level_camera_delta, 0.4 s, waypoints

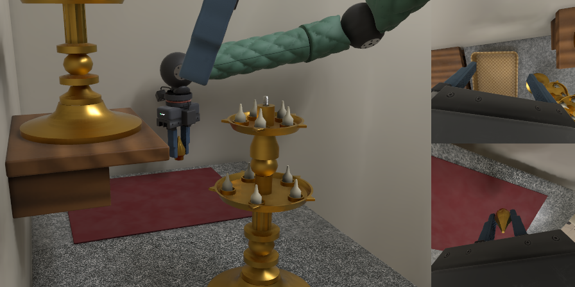R -93 365 1212, 0 100 0, 64 0 77, 31. L -14 50 411, -33 93 -13, -2 13 99, 110. Base. Camera 1205, 0 27 96, 100 0 0

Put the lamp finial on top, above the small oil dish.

R532406393500447499490 L500500499500500500500 B500500500
